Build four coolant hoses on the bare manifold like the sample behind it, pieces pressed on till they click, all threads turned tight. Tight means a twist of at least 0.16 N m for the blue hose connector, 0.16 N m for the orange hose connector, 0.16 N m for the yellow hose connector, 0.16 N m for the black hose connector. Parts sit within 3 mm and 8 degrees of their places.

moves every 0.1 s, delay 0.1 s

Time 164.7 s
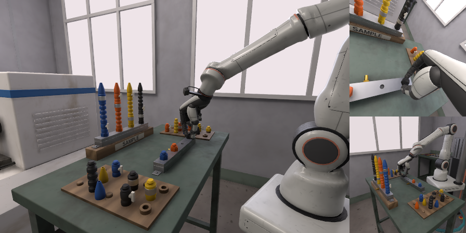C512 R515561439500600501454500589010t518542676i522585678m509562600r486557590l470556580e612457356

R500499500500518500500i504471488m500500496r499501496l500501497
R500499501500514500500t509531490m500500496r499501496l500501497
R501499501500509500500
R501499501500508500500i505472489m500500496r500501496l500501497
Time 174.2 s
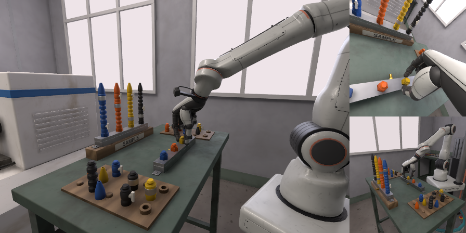C512 R506561421499600500455500589013t514541676i531588678m509563594r486559584l469558576e615458359

Rt498511500i502491499m500500502
Rt507512499i495488497r500500502
Rt511513498i493486496m500500502l500500501
Rt512509499i495492497
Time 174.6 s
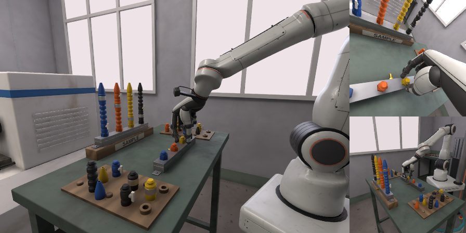C512 R506561421499600500455500589000t503550676i539579677m509563596r486559586l469558578e615458359

Rt512508499i495492497
Rt513508499i494493497
Rt514509497i494492496l501500501
Rt514510497i493492496r500500501
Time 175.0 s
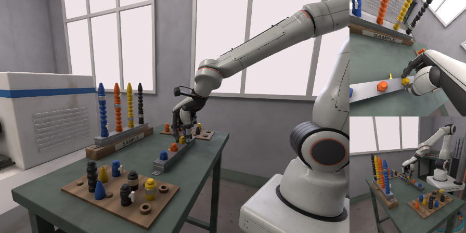C512 R507561422499600500455499589001t507548677i535579678m509563598r486559588l469558579e615458359

Rt515511496i493491495m500500501
Rt514513496i493490496
Rt513514496i495488496
hold
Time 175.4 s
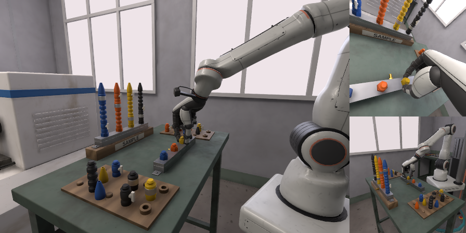C512 R507561422499600500455499589008t516544677i527584678m509563599r486559588l469558580e615458359

Rt505500499i498501500
Rt503497499i499504500
Rt502496499i499505499
Rt495498500i504503500
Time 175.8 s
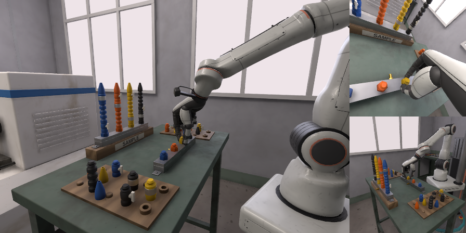C512 R506561422499600500455499589012t522542676i522587678m509563599r486559588l469558580e615458359

Rt487502500i511499500
Rt482507500i517494500
Rt484509500i515491500
Rt494510499i507491499
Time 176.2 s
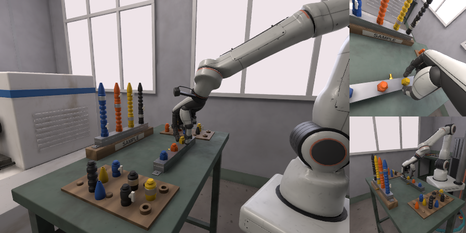C512 R506561421499600500455500589012t510542676i533588678m509563599r486559588l469558580e615458359

Rt504512499i498489498
Rt510513498i493487496
Rt512509500
Rt512508499i495492497
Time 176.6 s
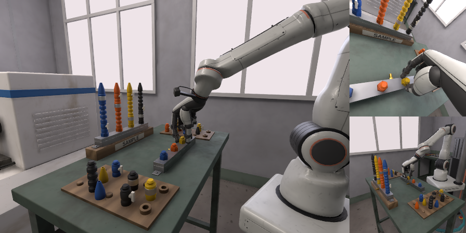C512 R507561421499600500455500589000t505551676i538577677m509563599r486559588l469558580e615458359

Rt512508499i494493497
Rt513509498i493493497
Rt514509497i493492496
Rt515511497i493491496
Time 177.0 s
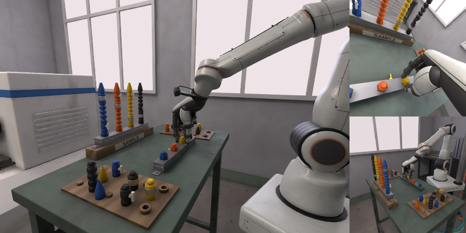C512 R506561421499600500455500589002t508548677i534580678m509563599r486559588l469558580e615458359

Rt514512496i493490495
Rt514513496i494489496
hold
Rt506501499i497501500
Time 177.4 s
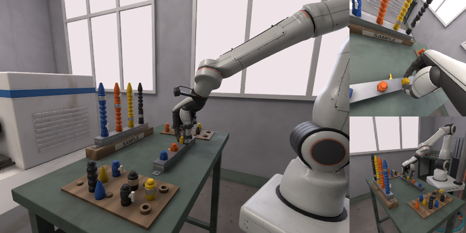C512 R506561422499600500455499589009t517543677i525585678m509563599r486559588l469558580e615458359

Rt504498499i498503499
Rt503497499i499505499
Rt499497500i502503500
Rt491500500i509501500
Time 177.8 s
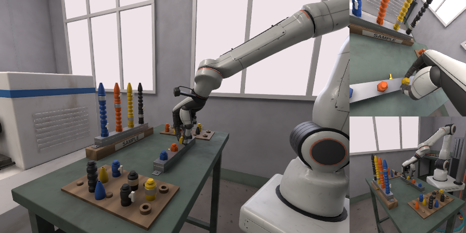C512 R506561421499600500455499589013t523541676i522588677m509563599r486559588l469558580e615458359

Rt483505500i515496500
Rt482509500i516491500
Rt489510500i510491500
Rt500511500i501490499
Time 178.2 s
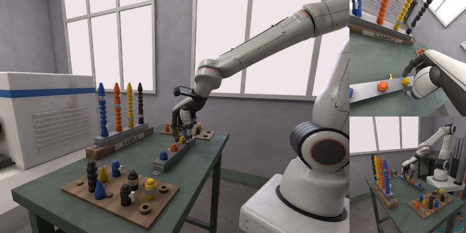C512 R506561421499600500455500589010t507543676i537586678m509563599r486559588l469558580e615458359

Rt508513499i494488497
Rt511513498i493487496
Rt512508499i495492497
R500500501t512508499i495492497
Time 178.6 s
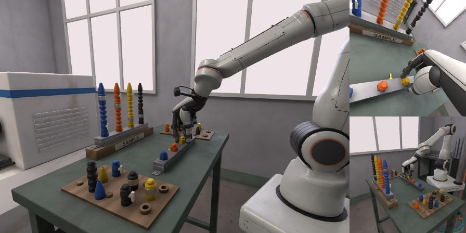C512 R507561421499600500455500589000t505551677i538577677m509563599r486559588l469558580e615458359

Rt513508498i494493496
Rt514509497i493493496
Rt515510497i493492496
Rt515511496i493491496
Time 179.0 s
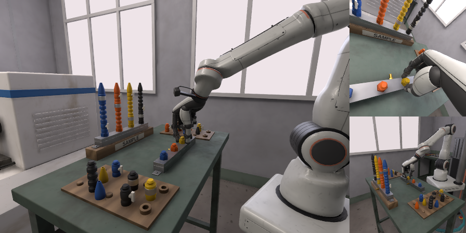C512 R506561422499600500455500589003t509547677i534580678m509563599r486559588l469558580e615458359

Rt514513496i493490496
Rt513515496
hold
Rt505500499i498502500
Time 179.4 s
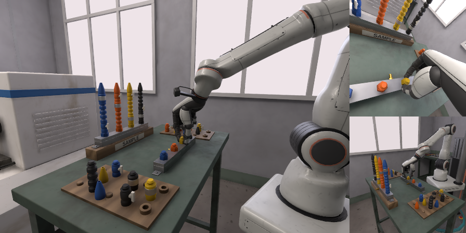C512 R506561422499600500455499589010t518543677i524585678m509563599r486559588l469558580e615458359

Rt504497499i499505500
Rt502497499
Rt494499500i506502500
Rt486503500i513498500
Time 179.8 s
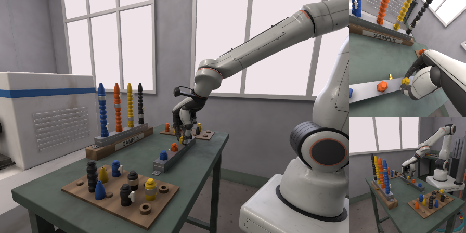C512 R506561422499600500455499589014t523540676i522589678m509563599r486559588l469558580e615458359

Rt482508500i517493500
Rt486510500i513491500
Rt495511499i504491499
Rt505512499i496489497
